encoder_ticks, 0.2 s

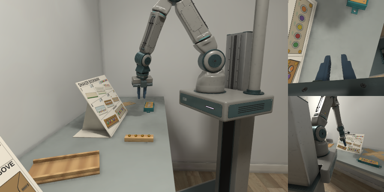R joints 24 24 -1 134 -46 23 -64, 373 -210 150, -4 -29 -96, -99 13 0, 21. Torso joints 615. Base. Camera 736 759 362, -36 -91 -20, -93 37 -3
2317,2326,2042,3576,1528,2310,1322,21,615,0,0,2048

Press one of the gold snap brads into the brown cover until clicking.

2232,2350,2042,3579,1479,2289,1375,21,615,0,0,2048
